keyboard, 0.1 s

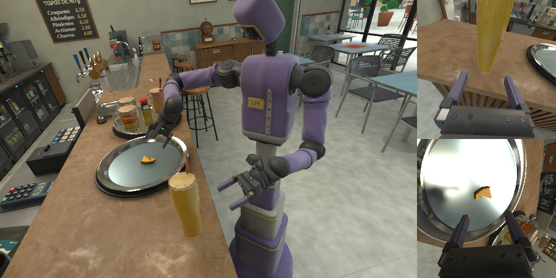R -249 449 734, -57 82 8, -81 -57 12, 66. L 13 473 441, -90 21 -38, -39 0 92, 68. Camera 567, -5 53 85, 100 9 0

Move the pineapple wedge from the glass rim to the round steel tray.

R> d4 r12 w2 z2
